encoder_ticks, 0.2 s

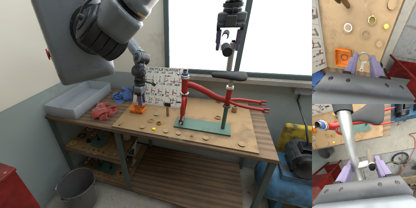R joints 137 30 -131 96 -73 38 -74, 514 -240 539, 0 0 -100, 64 -77 1, 61. L joints 83 38 -125 119 -57 -22 -64, 313 192 158, -1 0 -100, -77 -64 1, 37. Torso joints 522. Base. Camera -79 -694 698, 42 75 -50, 85 -52 -6
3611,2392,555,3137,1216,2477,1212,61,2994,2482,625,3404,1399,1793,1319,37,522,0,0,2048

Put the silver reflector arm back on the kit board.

3614,2391,555,3135,1214,2481,1209,51,2909,2485,619,3336,1464,1744,1239,0,521,0,0,2048
